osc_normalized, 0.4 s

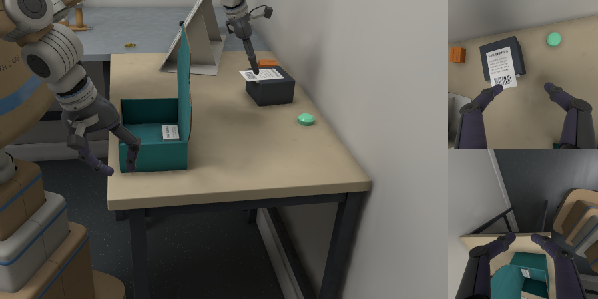R 454 -154 151, 26 24 -93, -94 -17 -30, 26, tips 0 -21 146, 0 21 147. L 548 447 150, 26 29 -92, 42 -89 -16, 72, tips 0 45 146, 0 -44 147. Base. Camera 820 -803 636, -22 83 -52, 96 29 5

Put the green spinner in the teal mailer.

[0.002, -0.001, -0.001, 0.000, 0.000, 0.000, 0.60, 0.000, 0.000, 0.000, 0.000, 0.000, 0.000, 0.001, -0.002, 0.001, 0.000, 0.000, 0.000, -0.15, 0.000, 0.000, 0.000, 0.000, 0.000, 0.000, 0.248, 0.195, -0.274]
